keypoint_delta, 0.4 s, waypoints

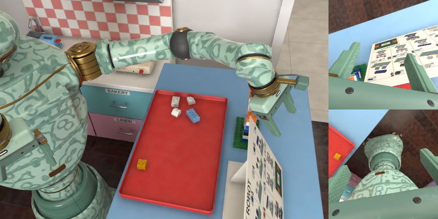R -304 491 296, 0 100 0, -75 0 -67, 110. L 275 599 508, 48 87 -11, -63 26 -73, 70. Base. Camera 964, -4 73 69, 100 6 0

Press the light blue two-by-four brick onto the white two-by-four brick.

R500500500 L496501510513495520482509481 B500500500
